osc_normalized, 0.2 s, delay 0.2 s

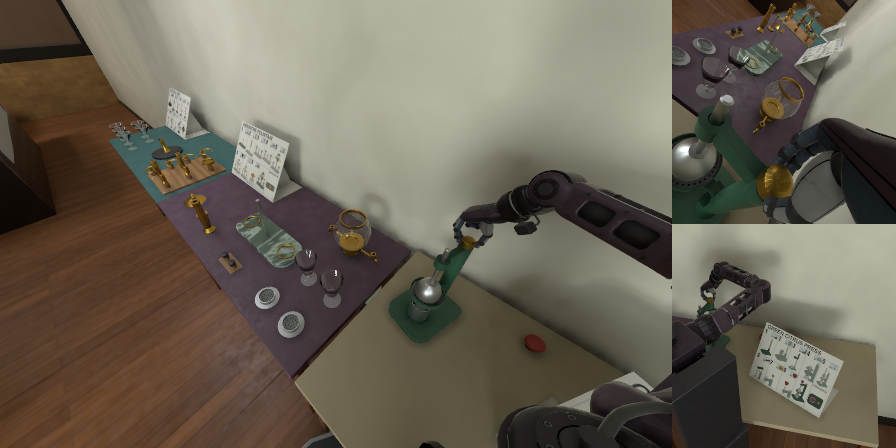R 431 -431 291, -8 -4 -100, 87 48 -9, 24, tips 10 19 104, 20 56 105, 5 55 106, -8 33 50, -18 33 45. Base. Head -14 43. Camera 131 -24 713, 71 -18 -68, -25 -97 0

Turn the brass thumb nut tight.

[-0.001, 0.001, 0.002, 0.001, 0.000, -0.578, 0.78, 0.009, -0.003, 0.003, 0.000, 0.000, 0.000, 0.000, 0.000, 0.000, 0.000, 0.000, 0.000, 0.000, 0.000, 0.000, 0.000, 0.000, 0.000, 0.000, 0.000]
